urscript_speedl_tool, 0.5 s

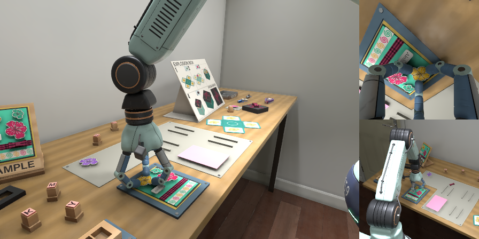R -72 300 446, 7 100 -3, -93 8 37, 31, tips 0 -23 132, 20 12 132, -21 11 132. Base. Camera 308, 1 31 95, 100 -2 0

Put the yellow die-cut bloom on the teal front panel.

speedl(in_tool([0.000, 0.000, 0.000, 0.00, 0.00, 0.00]), a=5)
rq_move(191)
set_thumb([0.000, -0.010, 0.002])
set_index([0.009, 0.006, 0.002])
set_middle([-0.009, 0.005, 0.001])
set_base([0.000, 0.000, 0.000])
